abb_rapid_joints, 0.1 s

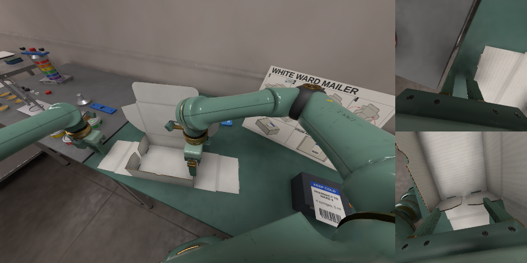R joints 86 30 -88 119 117 -112 62, 379 -84 89, -1 -1 -100, 90 -44 0, 100. L joints 83 40 -89 70 109 -93 33, 576 302 15, 2 2 -100, -44 -90 -2, 26. Torso joints 328. Base. Head -16 48. Camera 145 -21 503, 64 -18 -74, -27 -96 0
T_ROB_R: MoveAbsJ [86.5,29.5,-88.3,118.7,116.9,-111.9,61.7], vmax, fine, tool0;
T_ROB_R: g_MoveTo 100.1;
T_ROB_L: MoveAbsJ [83.1,39.8,-89.3,70.2,108.9,-93.1,33.1], vmax, fine, tool0;
T_ROB_L: g_MoveTo 25.5;
Set_torso [328.4];
Set_base [0.0,0.0,0.0];
Set_head [-15.9,48.0];

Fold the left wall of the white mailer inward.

T_ROB_R: MoveAbsJ [85.6,29.4,-88.6,118.4,115.7,-111.6,61.5], vmax, fine, tool0;
T_ROB_L: MoveAbsJ [82.5,39.4,-89.2,69.5,108.2,-92.4,32.6], vmax, fine, tool0;
Set_base [0.1,0.0,0.0];
Set_head [-15.8,48.0];
